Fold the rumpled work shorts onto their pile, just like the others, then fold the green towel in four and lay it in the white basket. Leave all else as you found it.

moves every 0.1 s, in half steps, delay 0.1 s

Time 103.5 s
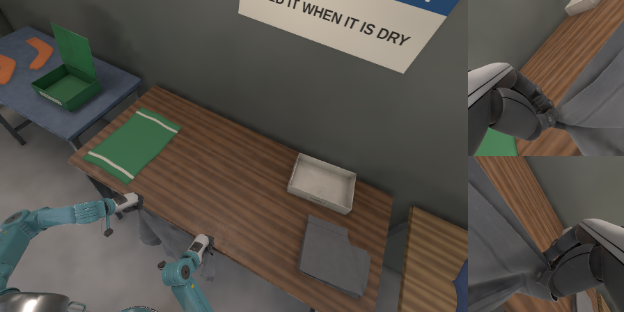C554 R496755319531595509534480592000t517545622i522558626m503555624e505755242 L423755358515598515433521428000t513452621i521451623m506443626e332741331

Re494506499
hold
L497504501
hold
hold
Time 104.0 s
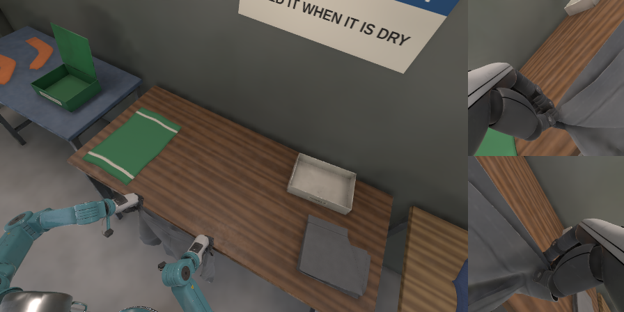C554 R496756319531595509534480592000t517545622i522558626m503555624e504757242 L423755358515598515433521428000t513452621i521451623m506443626e333744331

hold
hold
hold
hold
hold
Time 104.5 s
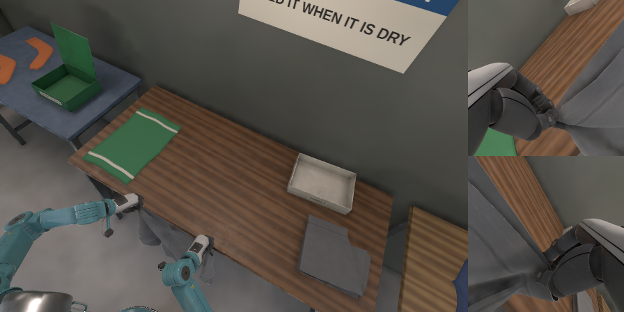C554 R496756319531595509534480592000t517545622i522558626m503555624e504757242 L423756358515598515433521428000t513452621i521451623m506443626e333744331

hold
hold
hold
hold
hold
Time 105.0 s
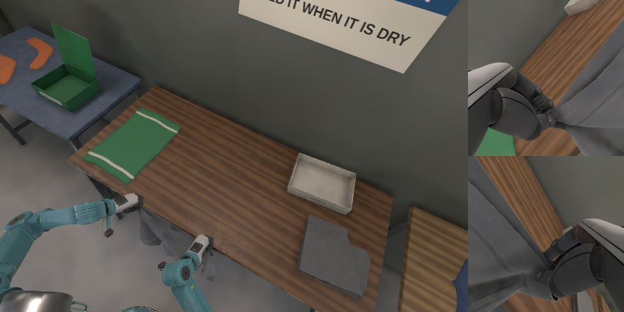C554 R496756319531595509534480592000t517545622i522558626m503555624e504757242 L423756358515598515433521428000t513452621i521451623m506443626e333744331

hold
hold
hold
hold
hold
hold
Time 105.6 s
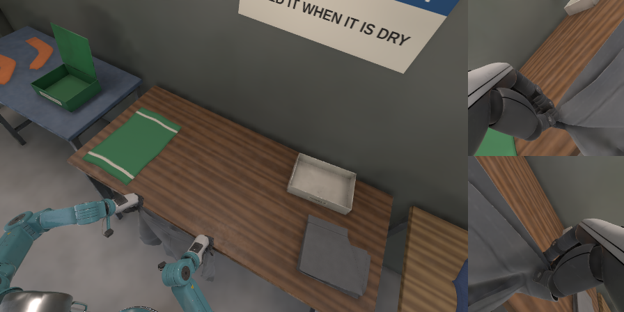C554 R496756319531595509534480592000t517545622i522558626m503555624e504757242 L423756358515598515433521428000t513452621i521451623m506443626e333744331

hold
hold
hold
hold
hold
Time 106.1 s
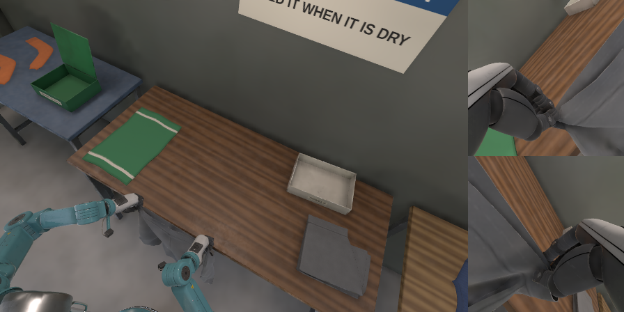C554 R496756319531595509534480592000t517545622i522558626m503555624e504757242 L423756358515598515433521428000t513452621i521451623m506443626e333744331

hold
hold
hold
hold
hold
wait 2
